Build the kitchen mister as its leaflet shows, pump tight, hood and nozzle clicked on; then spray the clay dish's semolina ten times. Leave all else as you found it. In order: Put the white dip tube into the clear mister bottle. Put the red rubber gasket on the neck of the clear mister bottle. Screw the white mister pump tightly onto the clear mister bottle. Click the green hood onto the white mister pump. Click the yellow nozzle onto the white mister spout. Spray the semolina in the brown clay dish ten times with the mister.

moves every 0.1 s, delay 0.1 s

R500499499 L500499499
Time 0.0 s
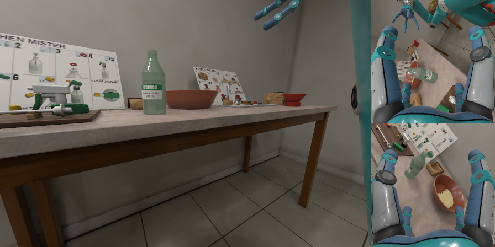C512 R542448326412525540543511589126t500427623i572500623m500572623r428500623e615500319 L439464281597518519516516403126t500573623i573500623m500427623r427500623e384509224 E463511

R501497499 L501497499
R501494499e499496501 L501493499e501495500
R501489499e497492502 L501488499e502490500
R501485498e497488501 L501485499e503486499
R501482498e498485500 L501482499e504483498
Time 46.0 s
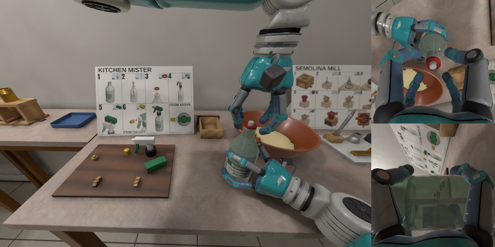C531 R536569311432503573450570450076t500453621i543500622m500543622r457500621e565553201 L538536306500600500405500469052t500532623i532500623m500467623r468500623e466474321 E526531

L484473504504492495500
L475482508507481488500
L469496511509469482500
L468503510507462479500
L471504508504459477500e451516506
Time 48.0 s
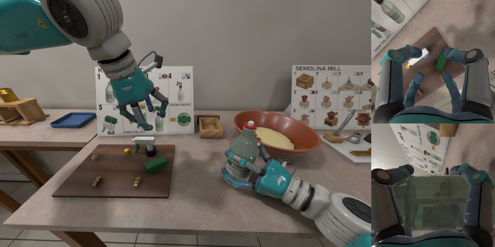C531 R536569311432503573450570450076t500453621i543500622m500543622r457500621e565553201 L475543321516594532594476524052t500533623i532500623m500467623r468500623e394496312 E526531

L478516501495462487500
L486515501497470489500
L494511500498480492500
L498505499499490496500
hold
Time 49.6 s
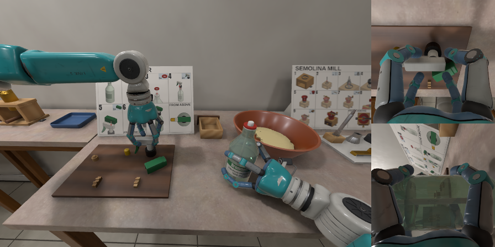C531 R536569311432503573450570450076t500453621i543500622m500543622r457500621e565553201 L472570329500600500571500570052t500533623i532500623m500467623r468500623e402509311 E526531

L500526500
L500516500
L499507500
hold
hold
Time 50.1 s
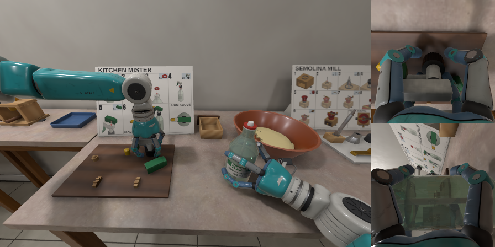C531 R536569311432503573450570450076t500453621i543500622m500543622r457500621e565553201 L472578329500600500571500570052t500533623i532500623m500467623r468500623e403513309 E526531

L500498499
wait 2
Lt500496501i496500501m500505500r506500500
L501498499
Lt500496500i496500500m500505500
Lt500494500i494500500m500505500r506500500
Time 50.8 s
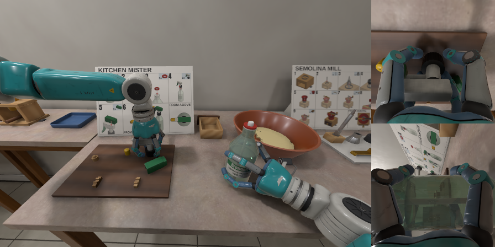C531 R536569311432503573450570450076t500453621i543500622m500543622r457500621e565553201 L472578328500600500571500570044t500529624i529500624m500472623r473500623e403513309 E526531

Lt500494500i494500500m500505500r506500500
Lm500505500r506500500
Lt500494500i494500500m500505500r506500500
Lt500494500i494500500m500505500r504500500
Lt500498499i498500499m500501499r503500499
Lt500487493i480500490m500520490r521500489
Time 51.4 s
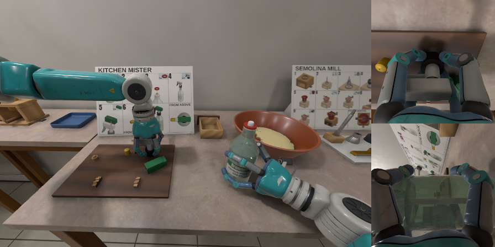C531 R536569311432503573450570450076t500453621i543500622m500543622r457500621e565553201 L472578329500600500571500570032t500522624i524500624m500476624r478500624e403513309 E526531

Lt500475484i464500475m500536476r537500474
L500497500t500467476i456500462m500544463r544500460
L500489500t500469477i457500463m500543464r543500462
L500477500t500469478i457500464m500542465
L501461499503500499500
L504448499506501497500
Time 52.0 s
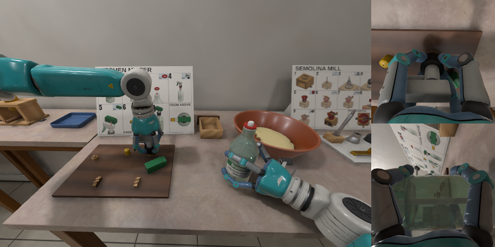C531 R536569311432503573450570450076t500453621i543500622m500543622r457500621e565553201 L472574329500600500571500570028t500520622i522500622m500478622r480500623e402511310 E526531

L512441500512501493500
L520440501517501490500
L529443502519501488500
L537448503518501487500
L545455503514502488500
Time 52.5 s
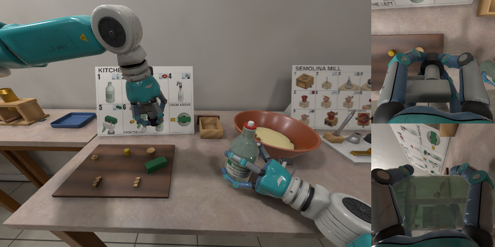C531 R536569311432503573450570450076t500453621i543500622m500543622r457500621e565553201 L483542330517595527570469565028t500520622i521500622m500478622r480500623e404501316 E526531

L550461503509502490500
L555468501504502491500
L558473498500502494500
L559478490492502500500
L559482482485502507500e572481509
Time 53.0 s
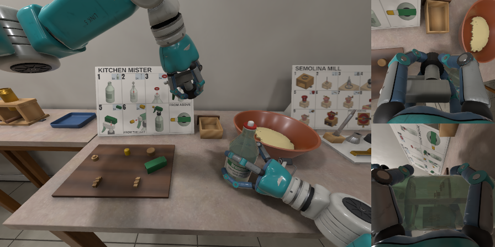C531 R536569311432503573450570450076t500453621i543500622m500543622r457500621e565553201 L512524331532588535566453559028t500520622i521500622m500478622r480500623e431499323 E526531

L552488471481502515500e573466505
L543492463480502519500e568458499
L531497457483501518500e554461494
L521502457488501514500e542470491
L514511471494500508500e525488492
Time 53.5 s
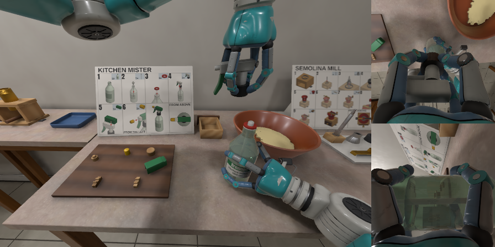C531 R535569311432503573450570450076t500453621i543500622m500543622r457500621e565553201 L535521312504600504575494566028t500520622i521500622m500478622r480500623e464480322 E526531

L510518488e511503495
L505514497499500500500
L501505499
hold
hold
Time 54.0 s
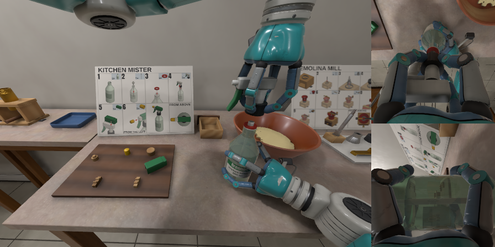C531 R536568311432503573450570450076t500453621i543500622m500543622r457500621e565553201 L538527306500600500575500566028t500520622i521500622m500478622r480500623e467481320 E526531

L500498500
hold
L500499499
L500504499t500470479i458499465r542499463
L500511499i458499464m500542464r542499463
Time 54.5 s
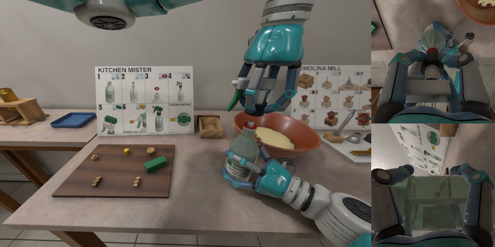C531 R536569311432503573450570450076t500453621i543500622m500543622r457500621e565553201 L538528307500600500575500566028t500520622i521500622m500478622r480500623e467482320 E526531

L500513499i458499464r542499463
L500513500i458499464r542499463
L500510500i458499465r542499463
L500506499i458499465r542499463
L500503499i458499465r542499463
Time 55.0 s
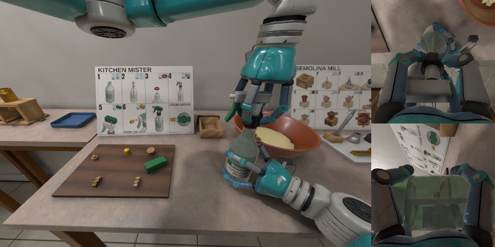C531 R536568311432503573450570450076t500453621i543500622m500543622r457500621e565553201 L539535307500600500575500566028t500520622i521500622m500478622r480500623e467485320 E526531

L501502499i458499465r542499463
L500502499i458499465r542499463
L500502499i458498465r542499463
L500503500i458498465r542499463
L500504499i458498465r542498463
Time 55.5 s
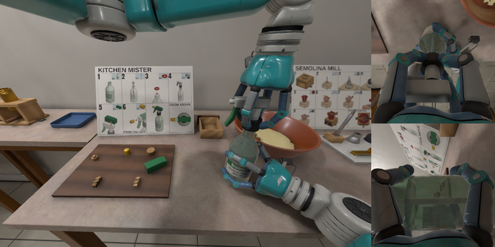C531 R536569311432503573450570450076t500453621i543500622m500543622r457500621e565553201 L539537306500600500575500566028t500520622i522500622m500478622r480500623e467486320 E526531

L499502499i458498465r542498463
Li458498465r542498463
Li458498464m500542465r542498463
Li458498464r542498463
L500499500500502500500i458498465r542498464
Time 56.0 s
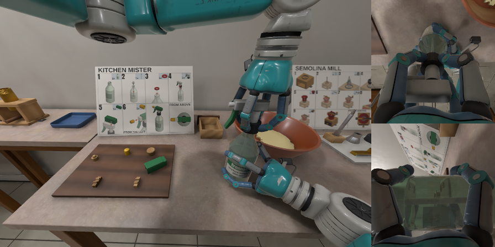C531 R536569311432503573450570450076t500453621i543500622m500543622r457500621e565553201 L539538306500600500575500566028t500520622i521500622m500478622r480500622e467487320 E526531

L500499500500514500500i458498465r542498463
L500499499501528500500i458498465r542498463
L500499499501541500500i458498465r542498463
L500499499500550500500i458498465r542498463
L500499499500554500500i458498464r542498463
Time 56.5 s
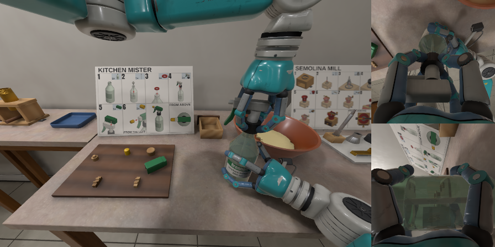C531 R536569311432503573450570450076t500453621i543500622m500543622r457500621e565553201 L539538306500600500597500525028t500520622i521500622m500478622r480500622e467485320 E526531

L499499499501555500500i458498464r542498463
L499499499501556499500i458498465r542498463
L500499499500556500500i458498465r542498463
L500499499500555500500i458498464r542498463
L500499499500555500500i458498464r542498463
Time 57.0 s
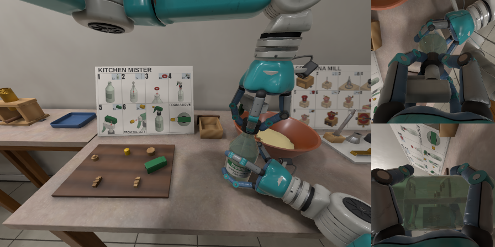C531 R536569311432503573449570450076t500453621i543500622m500543622r457500621e565553201 L539539306500600500578500438028t500520622i521500622m500478622r480500622e467483320 E526531

L499499499501555500500i458498464r542498463
L499499500501555500500i458498465r542498463
L499499500500556500500i458498464r542498463
L499499500500556500500i458498464r542498463
L499499499500555500500i458498464r542498463
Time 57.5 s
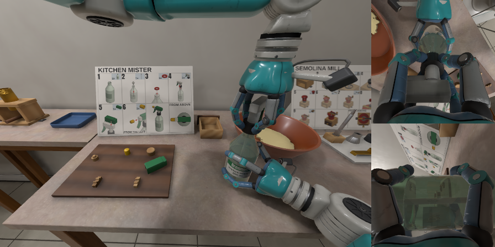C531 R536569311432503573449570450076t500453621i543500622m500543622r457500621e565553201 L538539306500600500478500403028t500520622i521500622m500478622r480500622e467480321 E526531

L500499499501554500500i458498464r542498463
L500499499501549500500i458498464r542498463
L500499499500540500500i458498464r542498463
L500499499500523500500i458498464r542498463
L500499499500508500500i458498465m500542464r542498463
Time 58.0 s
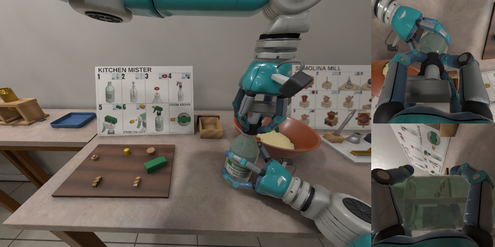C531 R536569311432503573449570450076t500453621i543500622m500543622r457500621e565553201 L538539306500600500412500453028t500520622i521500622m500478622r480500622e467479321 E526531

Li458498465r542498463
Li458498465r542498463
Lt500476486i465498476m500535476r536498475
Lt500491496i486499494m500514494r514499494
Lt500501500i501500500m500499500r499500500
Lt500502500i502500500m500498500r498500500
L499499499t500503500i503500500m500497500r498500500
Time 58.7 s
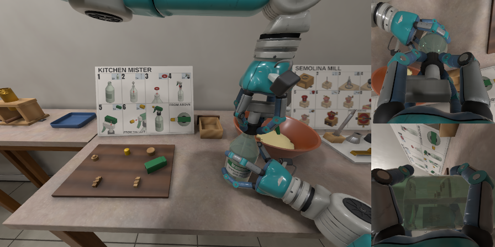C531 R536569311432503573449570450076t500453621i543500622m500543622r457500621e565553201 L538539306500600500411500455032t500522623i524500623m500476623r478500623e467479321 E526531

Lt500503500i503500500m500497500r497500500
Lt500508500i507500500m500493500r492500500
Li506500500r491500499
Lm500496500r494500500
hold
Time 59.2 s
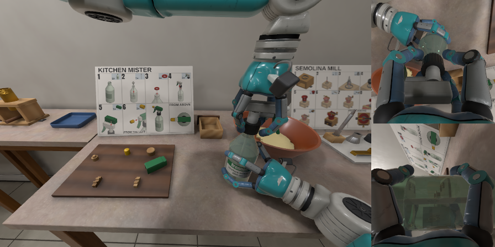C531 R536568311432503573450570450076t500453621i543500622m500543622r457500621e565553201 L538539306500600500411500455047t500530623i530500623m500470623r469500623e467479321 E526531

L500496500
L500487500
L500476499
L500464499
L500457499500498500500
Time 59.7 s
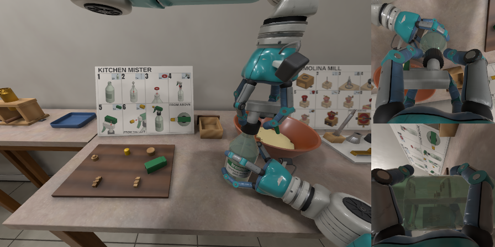C531 R536568311432503573450570450076t500453621i543500622m500543622r457500621e565553201 L539530306500600500411500455048t500531623i531500623m500469623r469500623e467474321 E526531

L500467499500485500500
L500482499500470500500e499495500
L499493500500456500500
L499497500499447500500
L500498499499444500500
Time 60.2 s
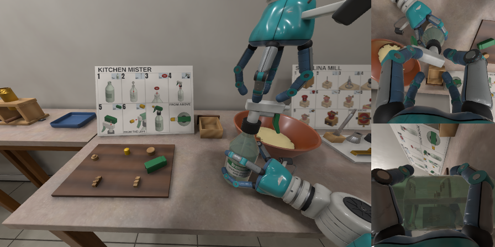C531 R536568311432503573450570450076t500453621i543500622m500543622r457500621e565553201 L539521306500600500452500412048t500531623i531500623m500469623r469500623e467469321 E526531

L500498499500443500500
L500499499500442500500
L499499499500442500500
L499498499499443500500
L500498499499443499500
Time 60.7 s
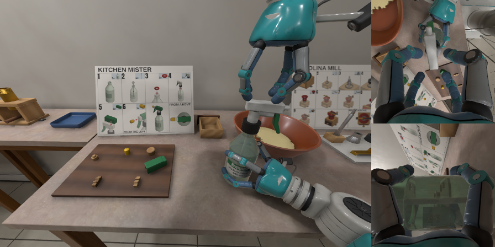C531 R536568311432503573450570450076t500453621i543500622m500543622r457500621e565553201 L539521306500600500554500416048t500531623i531500623m500469623r469500623e467469321 E526531

L500498500500443499500
L499498499500443500500
L500498499499442500500
L500498499499442500500
L499498500500443500500
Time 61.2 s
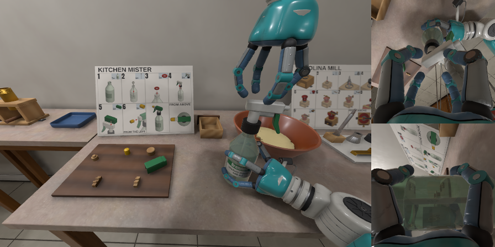C531 R536568311432503573450570450076t500453621i543500622m500543622r456500621e565553201 L539521306500600500600500506048t500531623i531500623m500469623r469500623e467468321 E526531

L499498500500443500500
L500498499500443500500
L500498499499442500500e502502500
L500498499499442500500
L499499500499443500500
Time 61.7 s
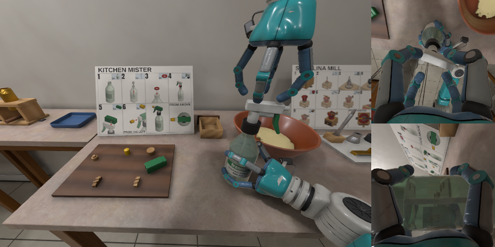C531 R536569311432503573450570450076t500453621i543500622m500543622r456500621e565553201 L539521306500600500543500590048t500531623i531500623m500469623r469500623e467468321 E526531

L499499499500443500500
L500498499500444500500
L500498499500451500500
L500500499499461500500
L500508499499477500500
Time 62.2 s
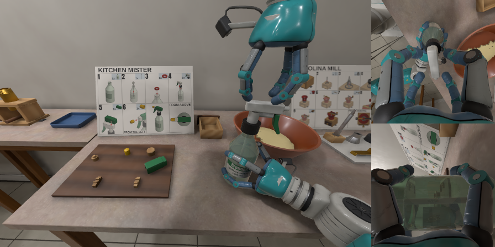C531 R536569311432503573450570450076t500453621i543500622m500543622r456500621e565553201 L539522306500600501459500591048t500531623i531500623m500469623r469500623e467467321 E526531

L500519500
L499530500
L499536499
L500528499
L500517499
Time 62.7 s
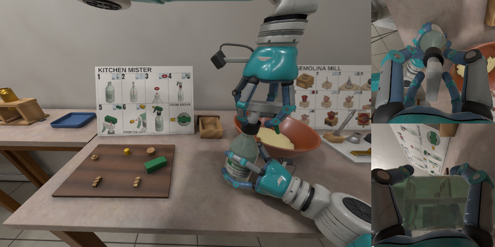C531 R536569311432503573450570450076t500453621i543500622m500543622r456500621e565553201 L539537306500600500447500585048t500531623i531500623m500469623r469500623e467476321 E526531

L499507499
hold
hold
Lt500497500i496500500m500503500r504500500
Lm500504500r505500500
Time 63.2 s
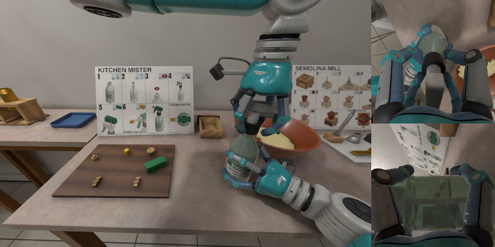C531 R536569311432503573450570450076t500453621i543500622m500543622r456500621e565553201 L539539306500600500448500585047t500530623i530500623m500470623r469500623e467477321 E526531

Lt500496500i496500500r505500500
Lt500497500i496500500m500504500r505500500
Lt500496500i496500500m500504500r505500500
Li496500500m500504500r505500500
Lt500497501i496500501m500504501r505500500
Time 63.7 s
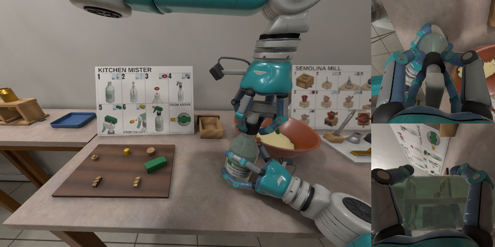C531 R536569311432503573450570450076t500453621i543500622m500543622r456500621e565553201 L539539306500600500448500585037t500525623i525500623m500475623r476500623e467477321 E526531

Lt500496501i496500501m500504501r503500500
L500498499500502500500t500501500i499500500m500504500r500500499
L500498499501514500500t500499499i497500499m500502499r503500499
L500499500501528500500t500486493i479500490m500520490r522500490
L500499500500543500500t500474486i465500477m500534478r536500477
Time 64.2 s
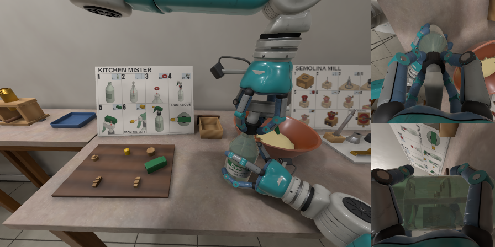C531 R536569311432503573450570450076t500453621i543500622m500543622r457500621e565553201 L539539306500600500466500594031t500523623i522500623m500479623r478500623e467477321 E526531

L500498499500552500500t500475486i465500477m500533478
L500498499501557500500
L500498499501558500500i466500477
L500498499501558500500t500476486m500533478r534500477
L500498499500558500500i465500476
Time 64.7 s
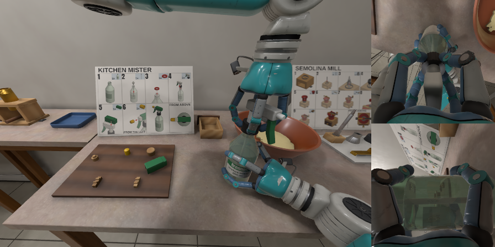C531 R536569311432503573449570450076t500453621i543500622m500543622r457500621e565553201 L539539306500600500563500578029t500522622i521500623m500480622r479500623e468476320 E526531

L500498500500558500500
L500498500501557500500
L500498499501557499500
L500498499500558500500t500473484i462500472m500536474r537500473
L500498499500558500500t500471481i459500467m500539469r540500468
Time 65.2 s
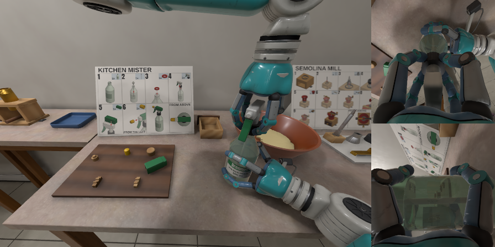C531 R536569311432503573449570450076t500453621i543500622m500543622r457500621e565553201 L539539306500600500598500483029t500522622i521500623m500480622r479500623e468476320 E526531

L500498499501558500500t500469478i457500463m500541465r542500464
L500498499501558500500
L500498499501558500500t500469479
L500497499500558500500
L500497499500557500500
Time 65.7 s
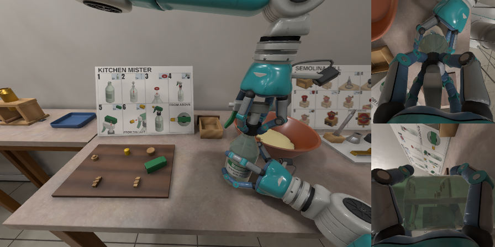C531 R536569311432503573449570450076t500454621i543500622m500543622r456500621e565553201 L539540306500600500532501405028t500521622i521500623m500480622r479500622e468475320 E526531

L500498499500557499500
L500497499500558499500
L500497499501558500500
L500498499501557500500
L500498499501551500500
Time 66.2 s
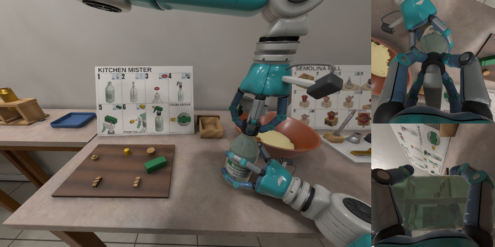C531 R536569311432503573449570450076t500454621i543500622m500543622r457500621e565553201 L539540306500600500433500426028t500521622i521500623m500480622r479500622e468475320 E526531

L499497499500541500500
L499497499500524500500
L500497499500509500500
hold
hold
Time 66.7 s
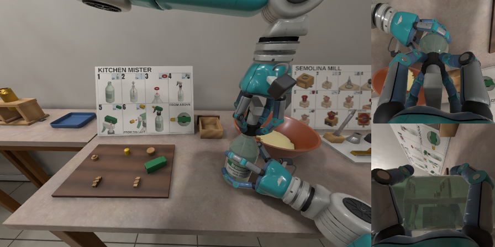C531 R536569311432503573450570450076t500454621i543500622m500543622r456500621e565553201 L539540306500600500410500457028t500521622i521500623m500480622r479500622e468475320 E526531

Lt500476486i465500475m500534476r535500476
Lt500491496i486500494m500514494r514500494
Lt500501500i501500500m500499500r499500500
Lt500502500i502500500m500498500r498500500
Lt500503500i503500500m500497500r497500500
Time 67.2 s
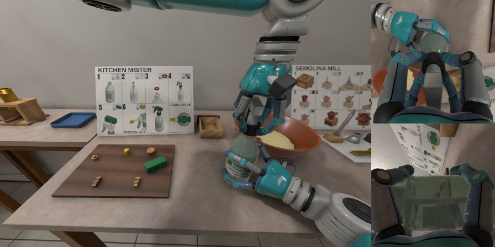C531 R536569311432503573450570450076t500454621i543500622m500543622r456500621e565553201 L539540306500600500410500457032t500523622i523500623m500478623r478500623e468475320 E526531

Lt500503500i503500500m500497500r497500500
Lt500507500i507500500m500492500r492500500
Lt500505501m500493500
Lr495500500
hold
L499497499
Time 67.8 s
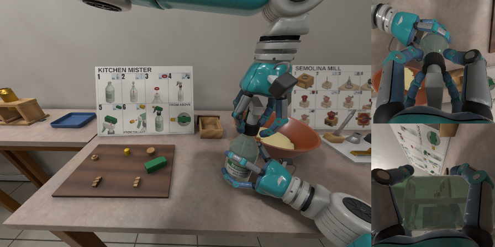C531 R536569311432503573450570450076t500454621i543500622m500543622r456500621e565553201 L539540306500600500410500457047t500530623i530500623m500470623r469500623e468475321 E526531

L499488499
L500476499
L500464499
L499458499500498500500
L499467499500485500500
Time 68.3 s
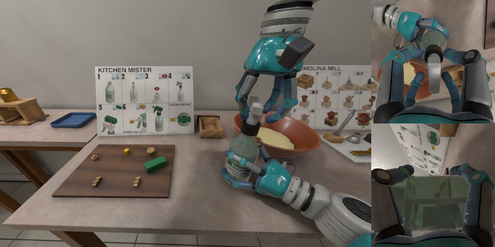C531 R536569311432503573450570450076t500454621i543500622m500543622r456500621e565553201 L539526306500600500410500456048t500530623i531500623m500469623r469500623e467467321 E526531

L499483499500469500500
L500493499499456500500
L500496500499448500500
L500498500500443500500
L499499499500442500500
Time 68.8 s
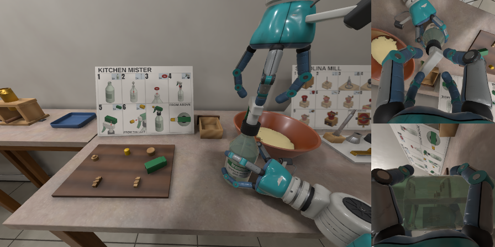C531 R536569311432503573450570450076t500454621i543500622m500543622r456500621e565553201 L539522307500600500470500405048t500530623i531500623m500469623r469500623e467464320 E526531

L499499498499443500500
L499498499499443500500
L500498500500443500500
L500498500500443500500
L500498499499442500500
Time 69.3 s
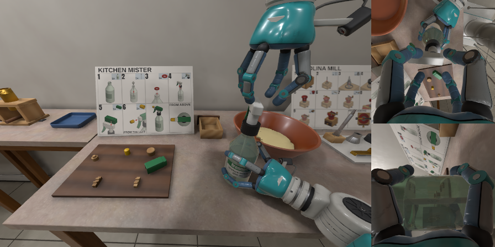C531 R536569311432503573450570450076t500454621i543500622m500543622r456500621e565553201 L539522306500600500569500427048t500530623i531500623m500469623r469500623e467462320 E526531

L500498499499442500500
L499498499500443500500
L499498499500443500500e500493499
L500498499500443500500
L500498499500443500500
